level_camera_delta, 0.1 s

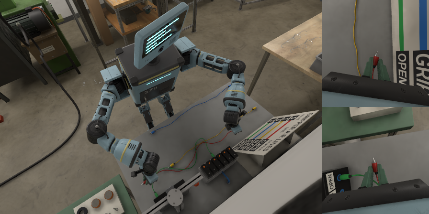R -191 1059 246, -27 94 -21, -59 1 80, 14. L 365 1059 544, 32 94 11, 32 0 -95, 14. Base. Camera 1119, -8 81 58, 99 10 0

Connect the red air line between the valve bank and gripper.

R508485505500482500487 L472485497500517500486 B500500500
